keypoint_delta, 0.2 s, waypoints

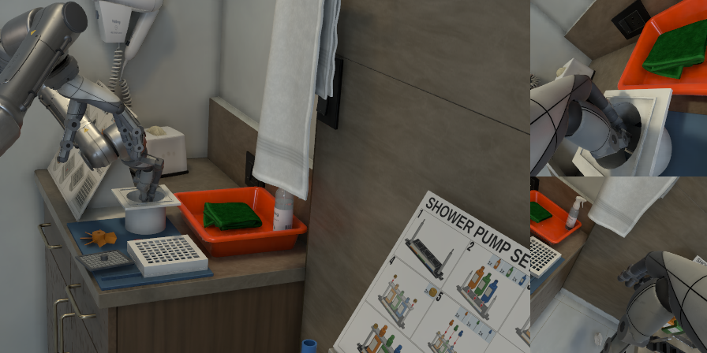R -265 456 1431, 0 100 0, 93 0 36, 104, tips 9 -10 133, 25 112 135, 7 113 135, -11 113 131. L -246 740 1959, -9 99 13, -34 9 -94, 0, tips 17 -40 134, 18 -57 135, 7 -49 68, -11 -46 60. Base. Camera 818, 2 32 95, 100 -6 0

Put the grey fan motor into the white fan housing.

R500500500500500500500500500 L483504508521503485523503493t500490496i502510496m500500500r500500500 B500500500
